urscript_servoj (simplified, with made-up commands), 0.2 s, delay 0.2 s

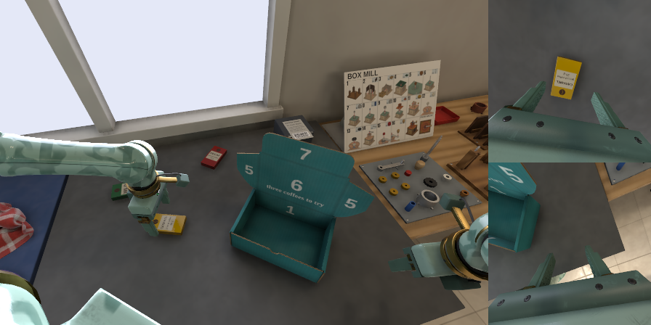R joints 62 52 -74 120 86 -94 65, 432 -192 151, 24 12 -96, 50 -87 1, 57. L joints 61 76 -88 116 89 -77 -4, 343 380 76, 0 1 -100, -94 -34 -1, 88. Torso joints 372. Base. Head 25 46. Camera 128 34 630, 63 29 -72, 42 -91 0
right: servoj([1.0756, 0.9022, -1.2844, 2.0986, 1.4948, -1.6413, 1.1285])
right: rq_move(122)
left: servoj([1.0565, 1.3330, -1.5359, 2.0179, 1.5475, -1.3492, -0.0680])
left: rq_move(52)
set_torso([0.372])
set_base([0.000, 0.000, 0.0000])
set_head([0.4291, 0.8012])

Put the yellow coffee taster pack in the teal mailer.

right: servoj([1.0752, 0.9035, -1.2843, 2.1005, 1.4943, -1.6411, 1.1291])
left: servoj([0.9981, 1.2609, -1.5494, 1.8980, 1.4854, -1.2601, -0.1296])
left: rq_move(79)
set_base([0.000, 0.000, -0.0002])
